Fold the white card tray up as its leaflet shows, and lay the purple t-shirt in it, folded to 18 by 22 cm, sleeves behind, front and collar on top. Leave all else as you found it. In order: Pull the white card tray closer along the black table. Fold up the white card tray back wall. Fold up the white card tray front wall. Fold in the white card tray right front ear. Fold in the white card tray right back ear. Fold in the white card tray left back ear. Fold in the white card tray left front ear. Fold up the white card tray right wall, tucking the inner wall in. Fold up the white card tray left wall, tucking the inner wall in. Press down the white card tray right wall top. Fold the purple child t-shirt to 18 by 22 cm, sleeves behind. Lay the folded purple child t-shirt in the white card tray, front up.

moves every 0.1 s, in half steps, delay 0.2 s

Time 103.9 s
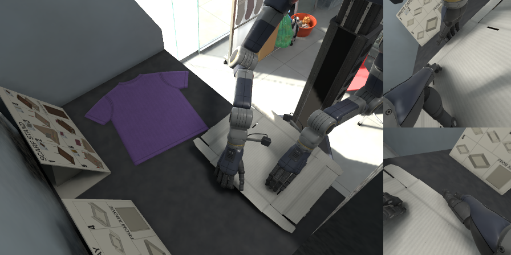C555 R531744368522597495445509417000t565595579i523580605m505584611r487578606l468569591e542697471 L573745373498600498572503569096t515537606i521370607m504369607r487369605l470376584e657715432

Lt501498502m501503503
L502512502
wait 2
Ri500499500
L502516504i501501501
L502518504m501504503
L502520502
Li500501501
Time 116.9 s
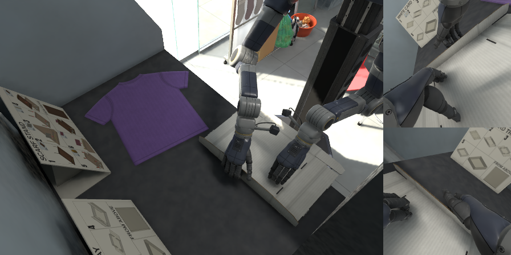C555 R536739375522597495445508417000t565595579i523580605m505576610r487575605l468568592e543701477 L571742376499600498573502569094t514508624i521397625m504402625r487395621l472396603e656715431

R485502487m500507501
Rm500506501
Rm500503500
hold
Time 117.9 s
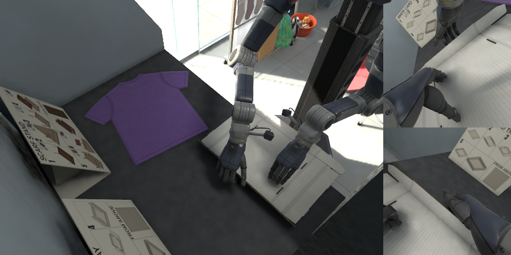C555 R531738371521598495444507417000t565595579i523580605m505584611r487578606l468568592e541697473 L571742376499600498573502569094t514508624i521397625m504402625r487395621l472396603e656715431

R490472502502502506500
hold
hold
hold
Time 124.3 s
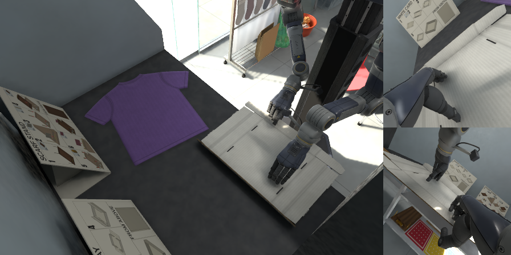C555 R578748431473588462449453428028t516517607i516577608m506544575r490540566l479539559e605698546 L571742376498600498573503568095t514509624i521397625m503401625r487395621l472396603e656715431

hold
L502528504
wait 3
R490500490
R481500483
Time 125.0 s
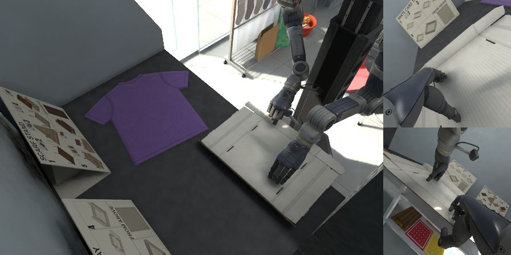C555 R578748431473588462449453428028t516517607i516577608m506544575r490540566l479539559e605698546 L572742376498600498574503568095t515509624i521397625m503401624r487395621l472396603e656715431

R477500479
R479502481
R488500488
R494500496
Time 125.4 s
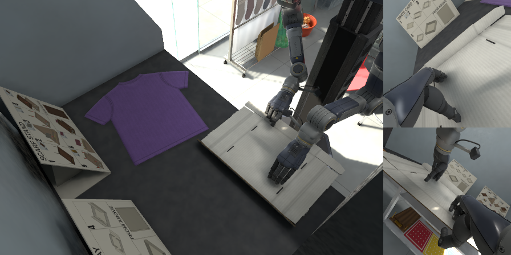C555 R575748428473588462449453428028t516517607i516577608m506544575r490540566l479539559e605700544 L572742376498600498574503568095t515509624i521397625m503402624r487395621l472396603e656715431

hold
hold
R500490498 L504528504506502496500
R500478498
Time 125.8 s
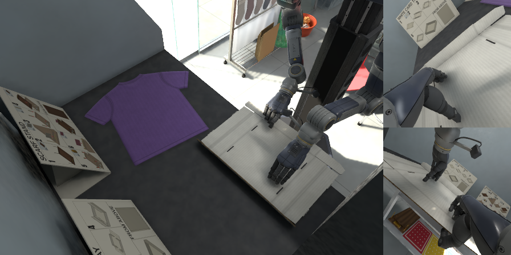C555 R573748427473588462449453428028t516517607i516577608m506544575r490540566l479539559e605701542 L571742376498600498574503568095t515509624i521397625m503402624r487395621l472396603e656715431

R496474496502500498500
R494474494504500498500
R492474490504500498500t499501499
R490476488504500496500
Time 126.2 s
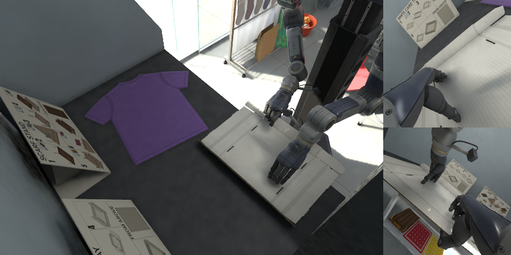C555 R573744427474589463448455428030t517515608i516577608m506544575r490540566l479539559e605700543 L572742376497600498574503568095t515509624i521397625m503402624r487395621l472396603e656715431

R487476486504500496500
R485478483504500498500t499504498 L504530504
R481478481504500498500t499505497
R481482479504500496500
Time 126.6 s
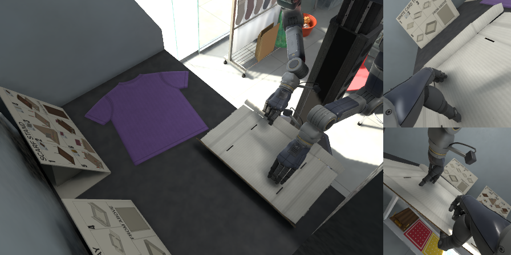C555 R571740426476591466447458426032t516513608i516577608m506544575r490540566l479539559e605701541 L571741376498600499574503568095t516509624i521397625m503401624r487395621l472396603e656715431

R481484477t500506497
R481486479504500498500t500505497
R487490484t501505497
Rt501504497
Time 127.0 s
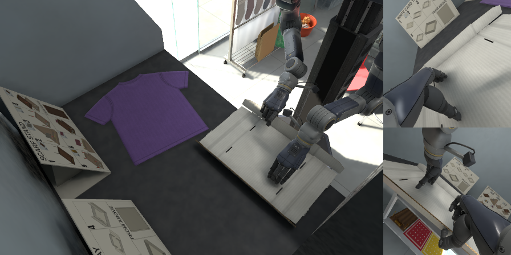C555 R568738423477592468447461425030t515516607i516577608m506544575r490540566l479539559e602704538 L571742376498600499574502568094t517507625i521397625m503399625r487395621l472396603e656715431

hold
hold
R489494484500500498500
R483494477502500498500t500503497
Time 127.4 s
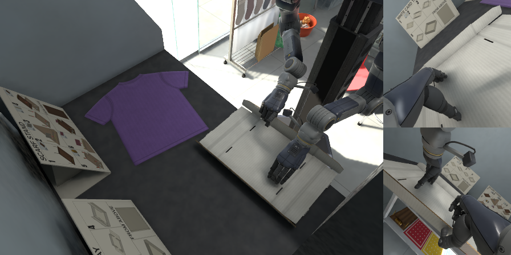C555 R567737423478592469447462425029t516517607i516577608m506544575r490540566l479539559e601706536 L571742376498600499574502568094t517507625i521397625m503399625r487395621l472396603e656715431

R479496475504500498500
R479498477504500498500t500503497
R477502477502502498500
R477506479 L506528504
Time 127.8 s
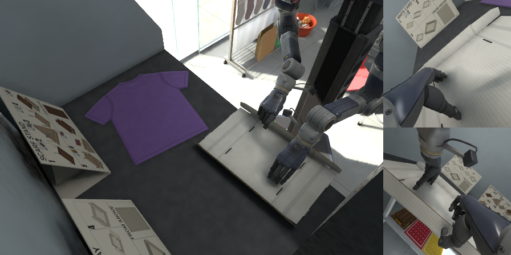C555 R565737420479593471446464424028t516517606i516577608m506544575r490540566l479539559e599708533 L571742376498600499573502568093t518506625i521397625m503398625r487395621l472396603e656715431

R479510481t499501498
R479514483
R483516485t499499499
R486516489
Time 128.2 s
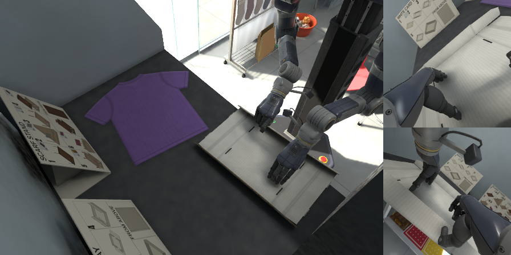C555 R562738416480594471445465424026t517519606i516577608m506544575r490540566l479539559e596710528 L571742376498600499573502568093t518506625i521397625m503398625r487395621l472396603e656715431

R486516489t499499499
Rt499498499 L504530504
hold
Rt498498499
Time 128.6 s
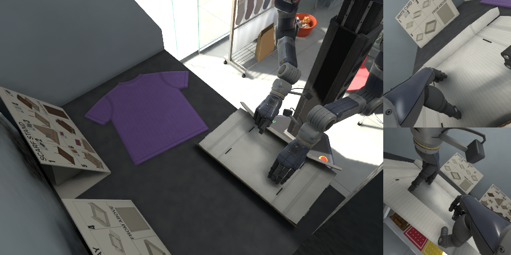C555 R561738416480594471445465424027t517518606i516577608m506544575r490540566l479539559e595711527 L572742377498600499574502568093t518505625i521397625m503397625r487395621l472396603e656715431

hold
hold
hold
R498504502t499498499
R506492512
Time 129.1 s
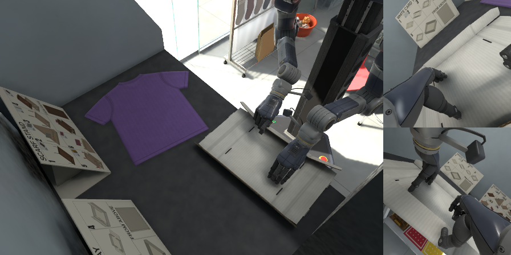C555 R561738415480594472445466424028t516517606i516577608m506544575r490540566l479539559e595711527 L571742377498600499573502568093t518505625i521397625m503397625r487395621l472396603e656715431

R517490519
R525492525
R529502527t499498499
R531510527
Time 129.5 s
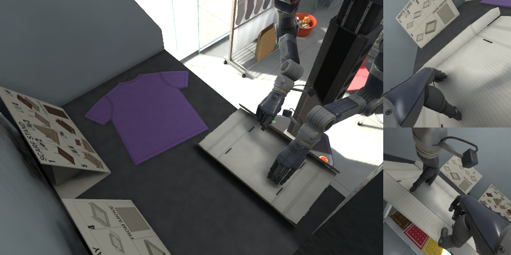C555 R564736419480594472445465424029t516517607i516577608m506544575r490540566l479539559e597710529 L571742376498600499573502568094t518507625i521397625m503399625r487395621l472396603e656715431

R531514525t500499500e529474533
R525514521t501500500
R514510511
hold
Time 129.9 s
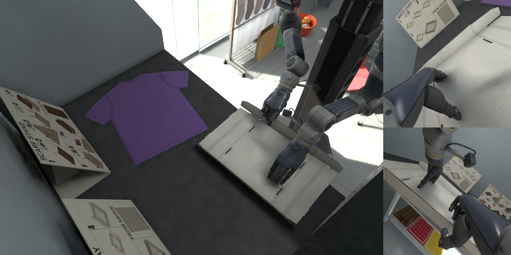C555 R570738425480594471445465424029t515516607i516577608m506544575r490540566l479539559e602705537 L571742376498600499573502568094t518507625i521397625m503399625r487395621l472396603e656715431

hold
hold
R486494511500494500500t499494508i498508511
R473486523500488500500t500489515i499513518
R467484525500486500500t498479515i499522513 L506528506
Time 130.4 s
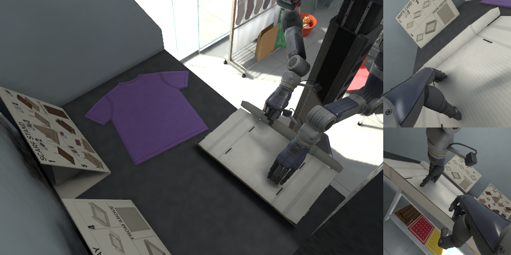C555 R572738426480594472445465424029t516516607i516577608m506544575r490540566l479539559e604703539 L571742376498600499573502568094t518507625i521397625m503398625r487395621l472396603e656715431

R467486523500488500500t499479508i501519504
R467490521500488500500t503485502
R465494519502490500500t501494499
R463498518502492500500t500498499
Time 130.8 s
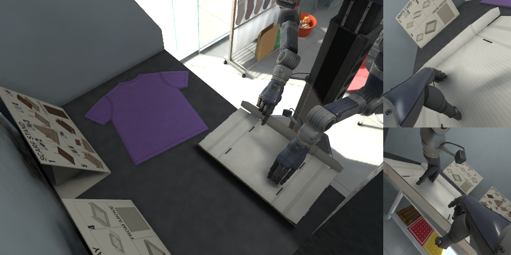C555 R565735431482594469453465419063t514495624i515602625m506544575r490540566l479539559e601700545 L571742376498600499573502568094t518506625i521397625m503398625r487395621l472396603e656715431

R461500516500494500500
R461504516500494500500t499499500
R461506514500494500500
R459506514500494500500
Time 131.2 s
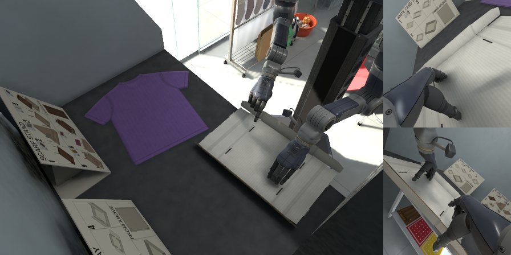C555 R557734435485594469458465416070t516488623i516603625m506544575r490540566l479539559e595699549 L571742376498600499573502568094t518506625i521397625m503398625r487395621l472396603e656715431

R458506512500494500500
R464498499
R467492483
R467488469
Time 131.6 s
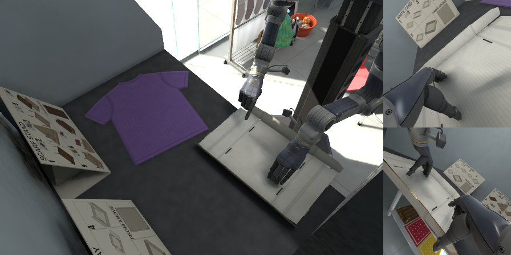C555 R548735439486594467463465414071t515488623i516603625m506544575r490540566l479539559e586698552 L571742376498600499573502568094t518506625i521397625m503398625r487395621l472396603e656715431

R464484457
R468482449
R476482445t500501500
R488486442
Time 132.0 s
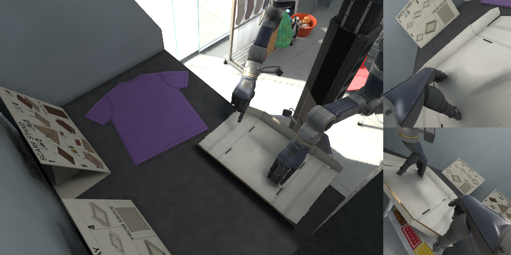C555 R541733433487594468463465414072t515487623i516603625m506544575r490540566l479539559e581704545 L571742376498600499573502568094t518506625i521397625m503398625r487395621l472396603e656715431

R500488442
R512490441t500502501
R522492445
R530496451
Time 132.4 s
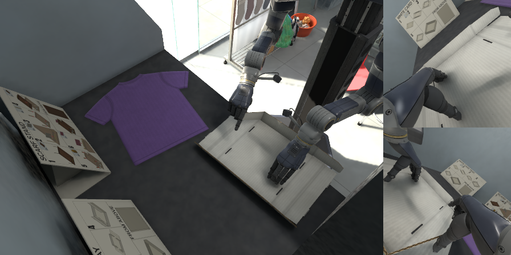C555 R538729421486594468463465414071t515487622i516603624m506544575r490540566l479539559e580712529 L571742376498600499573502568094t518507625i521397625m503399625r487395621l472396603e656715431

R536500457
R541502466
R541504474
R541506482
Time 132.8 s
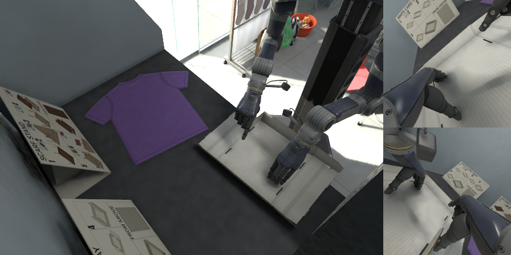C555 R544728410486594468463465414070t515488623i516603624m506544575r490540566l479539559e580714520 L571742376498600499573502568094t518507625i521397625m503399625r487395621l472396603e656715431

R538506488t501500500
R522504493
R508502498t501499499
hold
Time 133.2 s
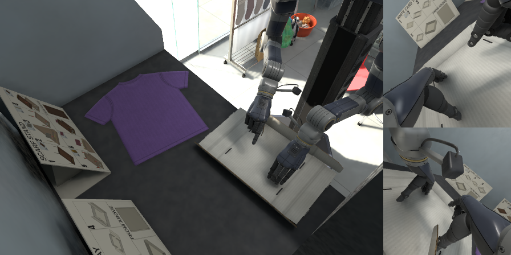C555 R553729406486594468463465414070t515489623i516603625m506544575r490540566l479539559e579715518 L571742376498600499573502568094t518507625i521397625m503399625r487395621l472396603e656715431

hold
Rt500499500
Rt500499500
Rt500499500
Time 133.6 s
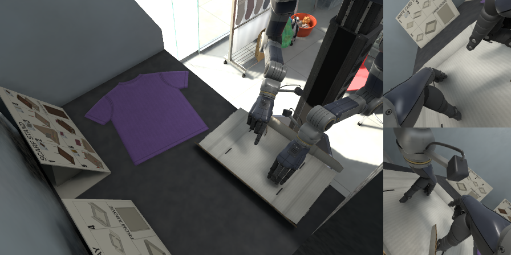C555 R554729406486594468463465414071t515488623i516603625m506544575r490540566l479539559e579715519 L571742376498600499573502568094t518507625i521397625m503399625r487395621l472396603e656715431

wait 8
Rt501501500
hold
hold
hold
hold
hold
hold
hold
R472492509t500501500
R447484520t500502500
R443480532t500500501
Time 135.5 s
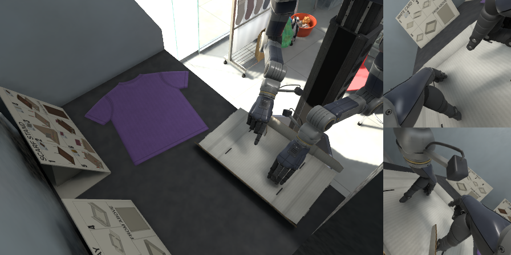C555 R554729406486594468463465414070t515488623i516604624m506544575r490540566l479539559e579715519 L571742376498600499573502568094t518507625i521397625m503399625r487395621l472396603e656715431

R449480538502500500500t500499500
R455472538506498500500
R457466532510496498500t500499500
R455470516516496493500
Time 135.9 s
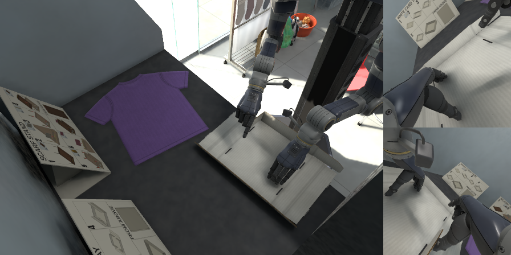C555 R542725412486594468463465414070t515489623i516604624m506544575r490540566l479539559e581714520 L571742376498600499573502568094t518507625i521397625m503399625r487395621l472396603e656715431

R448478500522496491500
R441494486524496491500e500498362
R437508478524498491500e493486368
R437514475522498491500
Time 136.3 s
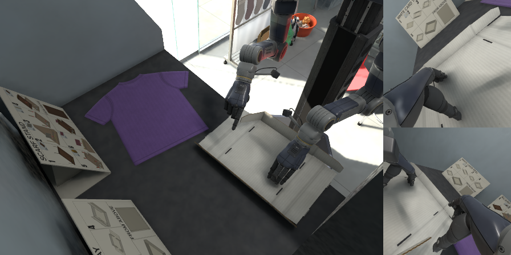C555 R532719417491597478464477410071t515487623i516604624m506544575r490540566l479539559e582716505 L571742376498600499573502568094t518507625i521397625m503399625r487395621l472396603e656715431

R433512477522498493500
R433512477522498493500
R435512477522498493500
R435512477520498493500
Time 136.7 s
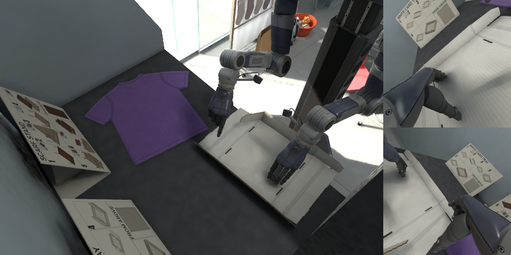C555 R518721413498600495466495406071t515488623i516604624m506544575r490540566l479539559e578711478 L571742376498600499573502568094t518507625i521397625m503399625r487395621l472396603e656715431

R439512478518498495500
R463508485512500498500
R490502494
hold
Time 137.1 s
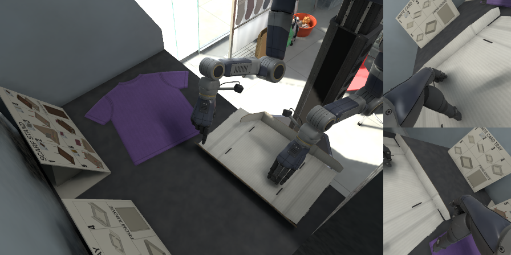C555 R504724408504599511468511406071t515488623i516604624m506544575r490540566l479539559e567702463 L571742376498600499573502568094t518507625i521397625m503399625r487395621l472396603e656715431

hold
hold
hold
R490514494508500498500
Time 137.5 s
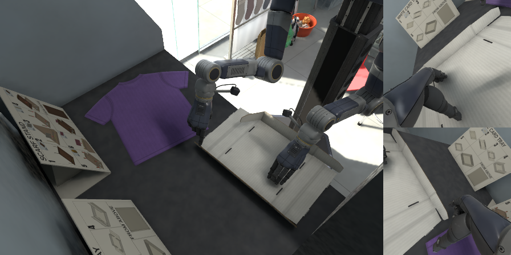C555 R502724408504599512467513407071t515488623i516604624m506544575r490540566l479539559e566701462 L571742376498600499573502568094t518507625i521397625m503399625r487395621l472396603e656715431

R481528487514500495500
R481534487514500495500
R486536493512500496500
R494536498508500498500
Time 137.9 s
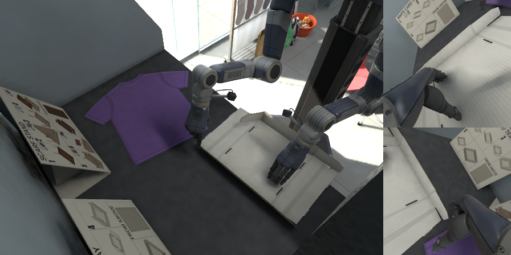C555 R500728406507598519468520408071t515488623i516604624m506544575r490540566l479539559e563699460 L571742376498600499573502568094t518507625i521397625m503399625r487395621l472396603e656715431

R502534506
R511520516
R517500521
R529488529e527518515
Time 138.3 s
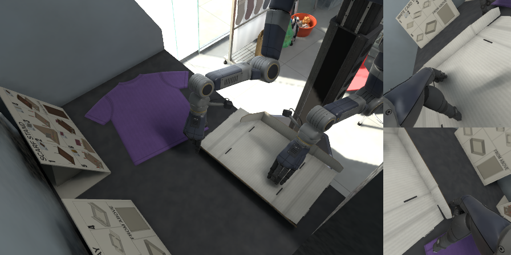C555 R499736407508597524468525409071t515488623i516604624m506544575r490540566l479539559e561698460 L571742376498600499573503568094t518507625i521397625m503399625r487395621l472396603e656715431

R541484534e535522521
R551484530i500502499
R555484522
R556486510
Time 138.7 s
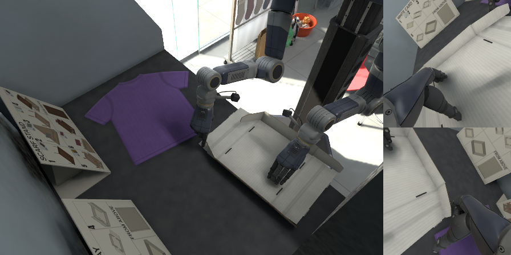C555 R506733413508597523468525409071t515488623i516604624m506544575r490540566l479539559e567703464 L571742376498600499573502568094t518507625i521397625m503399625r487395621l472396603e656715431

R560488496i500504499
R557492486
R553494476i500505498
R547496468
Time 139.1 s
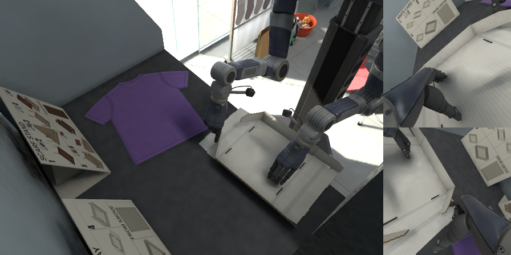C555 R519730415508597523468525409071t515488623i515605624m506544575r490540566l479539559e574707469 L571742376498600499573502568094t518507625i521397625m503399625r487395621l472396603e656715431

R540500460
R530502457
R522504457i499500500
R514506459i500499500
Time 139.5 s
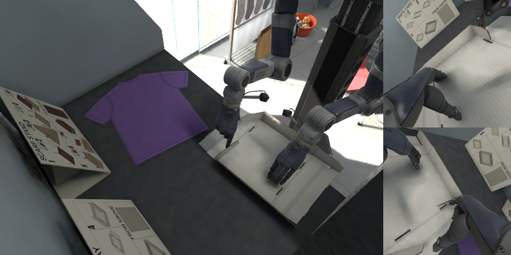C555 R529730407508597524468525409073t515488623i515608623m506544575r490540566l479539559e577707470 L571742376498600499573502568094t518507625i521397625m503399625r487395621l472396603e656715431

R510506462
R505504476i501499500
hold
hold
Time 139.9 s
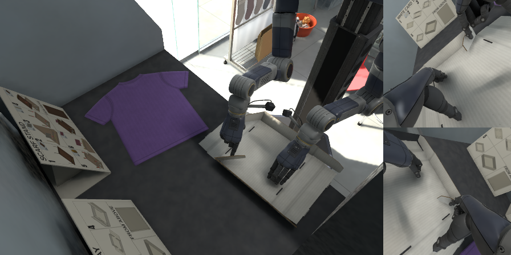C555 R532731399508597524468525409072t515488623i515606623m506544575r490540566l479539559e578705466 L571742376498600499573502568094t518507625i521397625m503399625r487395621l472396603e656715431

hold
hold
Ri500498501
Ri500496501
Ri500495502
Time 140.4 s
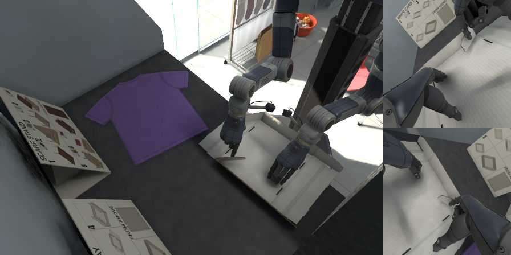C555 R532731399508597524468525409072t515488623i515606623m506544575r490540566l479539559e578705466 L571742376498600499573502568094t518507625i521397625m503399625r487395621l472396603e656715431

Ri500501500
Ri500504499
hold
Ri500503499
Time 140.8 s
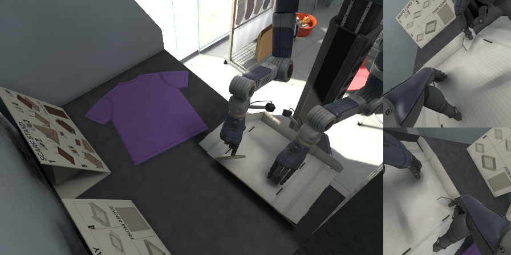C555 R532731399508597524468525409070t515488623i515602625m506544575r490540566l479539559e578705466 L571742376498600499573502568094t518507625i521397625m503399625r487395621l472396603e656715431

R500500500
R493494520i500502499
R484484547e503510514
R470480559i500501500e498508512
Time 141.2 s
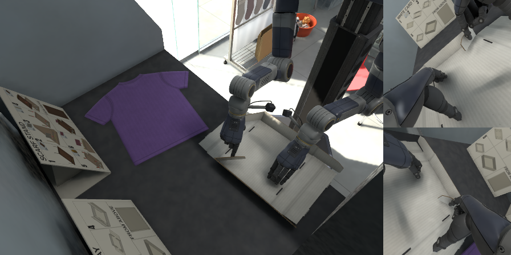C555 R532731399508597524468525409072t515488623i515605624m506544575r490540566l479539559e578705466 L571742376498600499573502568094t518507625i521397625m503399625r487395621l472396603e656715431

R462478554i500500501
R469476537498500502500
R489476516492502502500
R518478493484504505500
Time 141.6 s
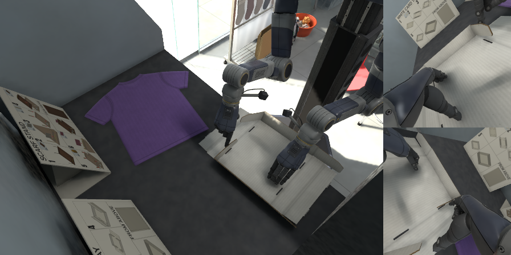C555 R526727410508597523468525409073t515488623i515607623m506544575r490540566l479539559e577707468 L571742376498600499573502568094t518507625i521397625m503399625r487395621l472396603e656715431

R543482474478504509500
R541490476482504507500
R518496489
hold
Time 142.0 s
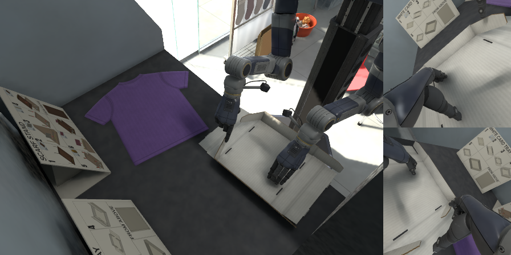C555 R529722409504599512465513407072t515488623i515606624m506544575r490540566l479539559e579709473 L571742376498600499573502568094t518507625i521397625m503399625r487395621l472396603e656715431

hold
hold
hold
hold
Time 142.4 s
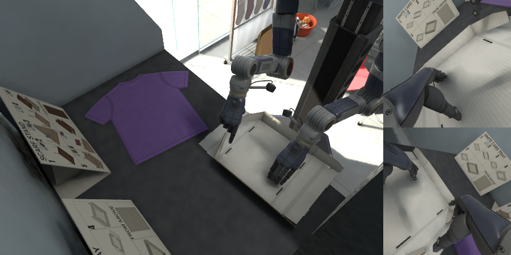C555 R531721408504600509464509407072t515488623i515606624m506544575r490540566l479539559e580710474 L571742376498600499573502568094t518507625i521397625m503399625r487395621l472396603e656715431

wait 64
R510504494498494502500 L506506506504500496500
R520506489496488502500 L506486504504498494500
R522506489496486502500 L502468498504498496500
R522506491494486502500 L502456490502498496500t499502500i500499500
R524508493494486502500 L503462480502500496500
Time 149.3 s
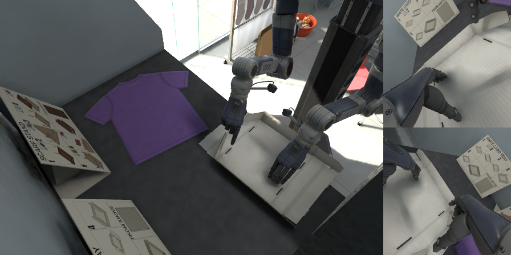C555 R533722406503600508468508406072t515488623i515606624m506544575r490540566l479539559e581710475 L572741377500600500573500569096t516509624i521397625m504396625r487395621l472396603e655716430

R524510491494486500500 L503470470504502496500
R522514487496486500500 L504478462506504494500
R522518487496486500500 L504482456506504494500
R523520485496486500500 L504482454506504496500
